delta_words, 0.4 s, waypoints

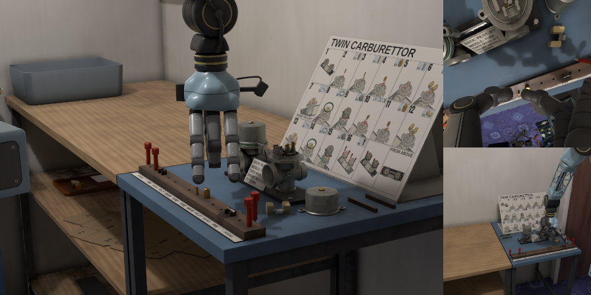R -24 357 1321, 0 100 1, 5 1 -100, 13, tips 0 -19 158, 30 125 157, 0 17 160, -30 124 157. Base. Camera 1232, -1 24 97, 100 3 0

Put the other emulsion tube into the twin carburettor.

R left 34 down 22 near 7 cw 6 close 1t500500500i500500500m500500500r500500500 B500500500
